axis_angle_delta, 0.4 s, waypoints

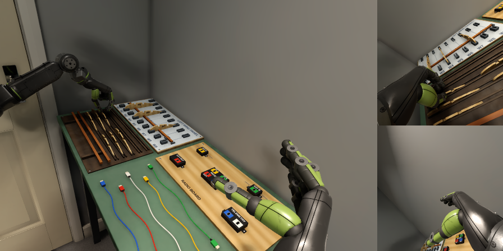R 417 -275 288, 19 98 7, 94 -20 26, 96, tips 15 -12 123, 21 106 124, 4 106 125, -13 107 122, -28 104 102. L 459 480 46, 0 -7 -100, -100 3 0, 12, tips 16 -34 124, 23 -60 125, 6 -60 125, -10 -40 66, -21 -39 59. Base. Camera 174 -407 484, 57 67 -49, 79 -61 9

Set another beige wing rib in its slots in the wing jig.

right position: 0.0 0.0 0.0
left position: 0.0 0.2 -2.9; rotation: 0.47 0.88 0.04 0.5; gripper: 1.2; thumb: 0.0 0.0 0.0; index: 0.0 0.0 0.0; middle: 0.0 0.0 0.0; ring: 0.0 0.0 -0.1; little: 0.0 0.0 0.0
base: 0.0 0.0 0.0
